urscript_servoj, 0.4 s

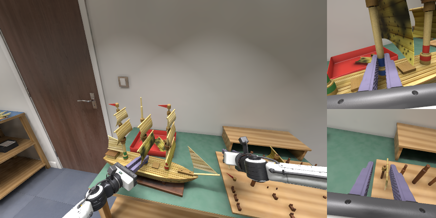R joints 84 66 -113 104 10 -53 -79, 612 -432 152, 81 -29 -51, -33 -94 1, 39. L joints 33 21 -49 72 -42 8 79, 663 10 132, 74 -67 -9, -67 -74 0, 15. Torso joints 390. Base. Camera 161 -14 625, 91 -14 -40, -15 -99 0
servoj([1.4651, 1.1567, -1.9685, 1.8230, 0.1664, -0.9219, -1.3838]) # right
rq_move(178) # right
servoj([0.5727, 0.3698, -0.8486, 1.2624, -0.7333, 0.1473, 1.3782]) # left
rq_move(226) # left
set_torso([0.390])
set_base([0.000, 0.000, 0.0000])

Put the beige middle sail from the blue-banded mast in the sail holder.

servoj([1.6175, 1.1342, -1.9675, 2.1128, 0.3159, -1.2178, -1.4220]) # right
servoj([0.5767, 0.3749, -0.8555, 1.2683, -0.7323, 0.1415, 1.3851]) # left
rq_move(255) # left
set_torso([0.389])
